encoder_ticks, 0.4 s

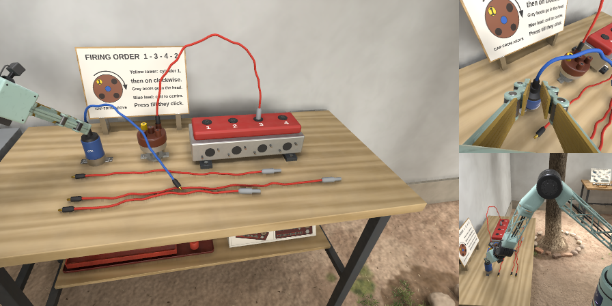R joints 2 47 109 -110 32 146, 935 -200 147, 49 -51 -70, -71 -70 2, 24. Torso joints 157. Base. Camera 149 -496 569, 80 -17 -58, -19 -98 3
2071,2583,3288,793,2411,3713,24,157,0,0,2048

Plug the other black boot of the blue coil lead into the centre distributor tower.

2055,2551,3304,880,2412,3608,24,157,0,0,2048
